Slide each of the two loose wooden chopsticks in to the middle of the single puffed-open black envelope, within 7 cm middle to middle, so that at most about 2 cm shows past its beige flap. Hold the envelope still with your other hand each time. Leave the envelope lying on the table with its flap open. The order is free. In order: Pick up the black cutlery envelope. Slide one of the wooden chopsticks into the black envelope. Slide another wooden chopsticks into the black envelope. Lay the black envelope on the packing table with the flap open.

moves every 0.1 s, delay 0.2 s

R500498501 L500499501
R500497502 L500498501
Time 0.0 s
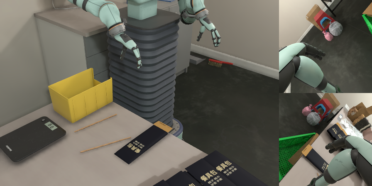C532 R488621505500600500573500431081t513490603i518589604m503590605e410548550 L577629573500600500428500569081t513510603i518411604m503411605e567622653

Re498505503 Le497505496
Re497510504 L500498502e495511493
R500499501e497513504 Le493514491
Re497512504 L500498501e494511492
R501499501 L500499501e496507495
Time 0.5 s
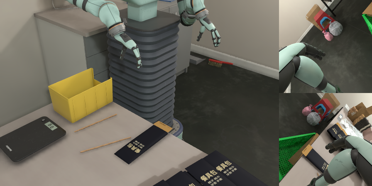C532 R488621506500600500573500431081t513490603i518589604m503590605e409550551 L578629573500600500428500569081t513510603i518411604m503411605e566624652

hold
R500497502
hold
hold
R500499501 L500499501
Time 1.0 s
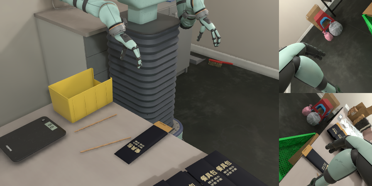C532 R488621505500600500573500431081t513490603i518589604m503590605e408554552 L577629573500600500428500569081t513510603i518411604m503411605e564627650

hold
R500500499500501500500
R500503496500502499500
R499506492500504497500
R499510489500507495500e501513498
R499514485500508495500e501517497
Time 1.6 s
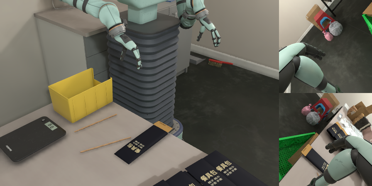C532 R488622504501600500572500430081t513490603i518589604m503590605e409553551 L577629573500600500428500569081t513510603i518411604m503411605e564627650

R499517482500509494500e503517495
R500522481500510493500e506519493 Le500500500
R502527481500510493500e508521491 Le499500500
R505530481501509493500e511521489
R508532483501507493500e515524487
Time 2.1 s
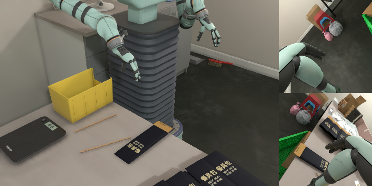C532 R488632495511599500560494420081t513490603i518589604m503590605e411561549 L577629573500600500428500569081t513510603i518411604m503411605e564627650

R511534484501505494500e518521485
R514535487501503495500e522520483
R517534489501501496500e525518482
R519532491500499497500e528515481
R519529492500496499500e531511480
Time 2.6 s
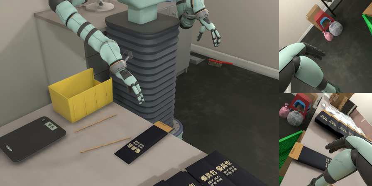C532 R493651485523597501549490413081t513490603i518589604m503590605e420573541 L577629573500600500428500569081t513510603i518411604m503411605e564627650

R518525493500494500500e532506480
R516519492500493502500e532501481
R513514490500492504500e533498482
R510507487499491506500
R507502485498491507500
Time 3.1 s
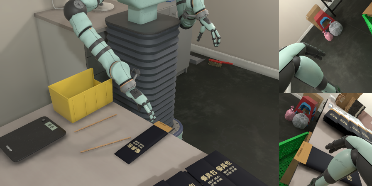C532 R503666480526597504554489417081t513490603i518589604m503590605e436578530 L578629573500600500428500569081t513510603i518411604m503411605e563628650

R503497483497492508500
R500492482497493508500
R498489482497494508500e522487491
R496487482497495508500e517489494
R496487485498496507500
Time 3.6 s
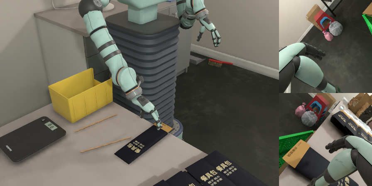C532 R507669471513599504568494427081t513490603i518589604m503590605e452572523 L578629573500600500428500569081t513510603i518411604m503411605e563627650

R497489488498497506500
R498492492
R499494496499500502500
hold
hold
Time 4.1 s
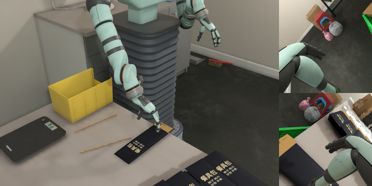C532 R505663462501600501574500433081t513490603i518589604m503590605e459567520 L578629573500600500428500569081t513510603i518411604m503411605e563627650

R500498502
hold
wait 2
R500496502
R500496503
hold
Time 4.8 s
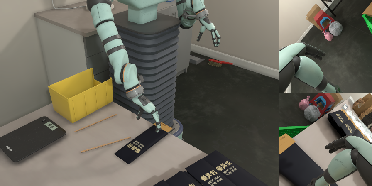C532 R505663461500600500574500432081t513490603i518589604m503590605e460567520 L577629573500600500428500569081t513510603i518411604m503411605e563628650

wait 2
R501498501
R505498501498499499500
R513498501496499497500
R520497500494499495500
R525497499492499494500
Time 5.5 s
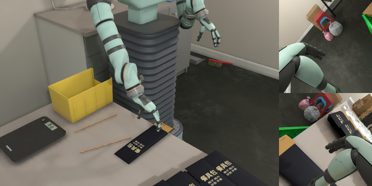C532 R506662462500600499574499433081t513490603i518589604m503590605e460566520 L578629573500600500428500569081t513510603i518411604m503411605e563627650

R527497498490500494500
R525498498490503495500e498523505
R519498498491505497500e494526507
R509499498494506500500e491528509
R500501499497507503500e490528511
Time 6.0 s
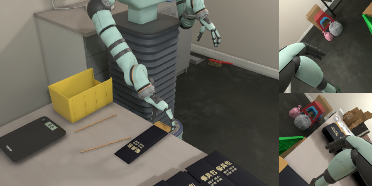C532 R519662460510598484573482434081t513490603i518589604m503590605e459575521 L578629573500600500428500569081t513510603i518411604m503411605e563627650

R491503503501506505500e488527513
R485504506505504506500e487526514
R481504509507502505500e486523514
R479502511509499504500e485520514
R479499511509497502500e486517514
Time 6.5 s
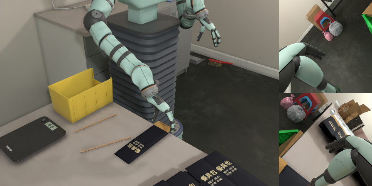C532 R517664460501598482566486426081t513490603i518589604m503590605e453589528 L577629573500600500428500569081t513510603i518411604m503411605e563627650

R480498511508495500500e487514513
R483497510506495499500e489511511
R487496507504496499500e492508508
R492496505502497499500e496505505
R497497503e499502503
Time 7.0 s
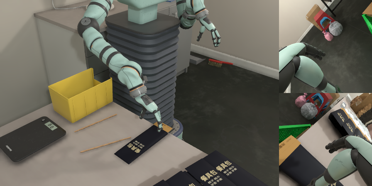C532 R506665466499600498571499429081t513490603i518589604m503590605e444597535 L577629573500600500428500569081t513510603i518411604m503411605e563628650

Re501501500
R500498501500500500500
hold
R500497501
R500497501 L500500501e505500500
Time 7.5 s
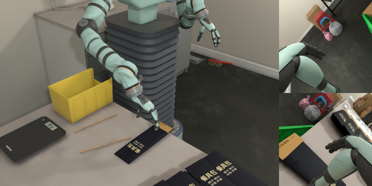C532 R504665467500600500573500431081t513490603i518589604m503590605e443599536 L578629573500600500428500569081t513510603i518411604m503411605e564628650

R500496501e498502499 L500503502e514502500
Re496504498 L500507502e519506499
Re494506497 L501511501e519510498
Re493506497 L501513501e518512497
Re493507496 L500515501e517514497
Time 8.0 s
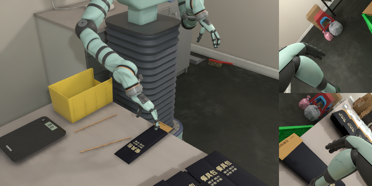C532 R504664467500600500573500431081t513490603i518589604m503590605e442599536 L577631573500600500428500569081t513510603i518411604m503411605e569629650

Re492507496 L499516501e511517497
Re492507496 L499517501e504521496
Re493507495 L500517502e499523496
Re494506496 L500516502e498522496
Re495505496 L500514501e498519497
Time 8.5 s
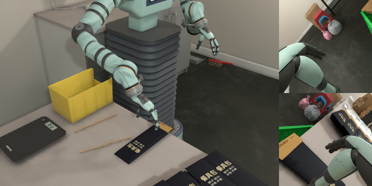C532 R504665467500600500573500431081t513490603i518589604m503590605e438603534 L578640573500600500428500569081t513510603i518411604m503411605e576638649

R500498502e497505497 L500511501e499516497
R500499502e498504497 L500508502e499512498
Re499503498 L500505502e500508498
hold
hold
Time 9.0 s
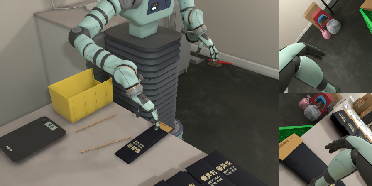C532 R504664467500600500573500431081t513490603i518589604m503590605e435605532 L578649573500600500428500569081t513510603i518411604m503411605e575648648

hold
hold
R497503495 L500499501
R493508488
R490513480
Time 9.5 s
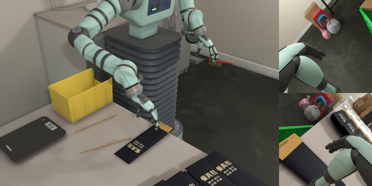C532 R504664467500600500573500431081t513490603i518589604m503590605e435606532 L578649573500600500428500569081t513510603i518411604m503411605e575649648

R487515474499500499500
R487517474
R488518477
R492517485
R495515492
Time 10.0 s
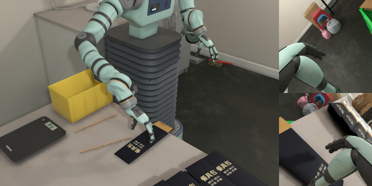C532 R498672455501600500573499431081t513490603i518589604m503590605e442612530 L578649573500600500428500569081t513510603i518411604m503411605e575649648

R498512497
R499509500499500500500
hold
R500501502
hold
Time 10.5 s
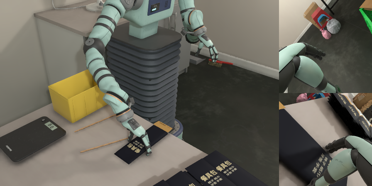C532 R496680450502600499573498432081t513490603i518589604m503589605e450617529 L578649573500600500428500569081t513510603i518411604m503411605e575649648

hold
R499501501
R499503502
R499504502
R499506502501500501500m500500501
R500499500500500500500
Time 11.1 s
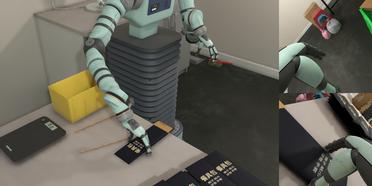C532 R496681450502600498573497431081t513489603i518589604m504590605e450617530 L578649573500600500428500569081t513510603i518411604m503411605e575649648

R500499501501500501500
hold
hold
hold
hold
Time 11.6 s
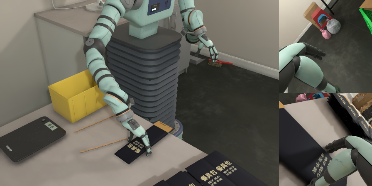C532 R496681450502600498573498431081t513489603i518589604m504590605e450617530 L578649573500600500428500569081t513510603i518411604m503411605e575649647

R497500504501500501500t500502500i500499500m500498500
R496500506t500505501i500495501m500494500
R496498505t500505501i500495501
R498496503t500507501i500493501 L499498501500501500500
R501492501m500494500 L498497501500505500500
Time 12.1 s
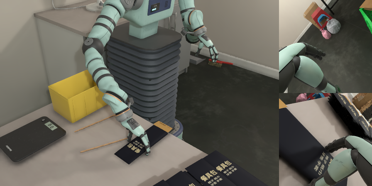C532 R495681451501600499573498431081t513492604i518586605m504590605e448617530 L578649573500600500428500569081t513510603i518411604m503411605e575649648

R503486500m500495500 L497497500500510500500
R503479504500499500500t500504501i500499500m500499500 L495496499500516500500e524494503
R503473510500498500500t500507502i500497501 L493494499499521500500e540487502
R508475520500496500500 L492493499499525500500e551478502
R514479529500493500500t500507501i500495501m500498501 L491493498500527501500e545477501
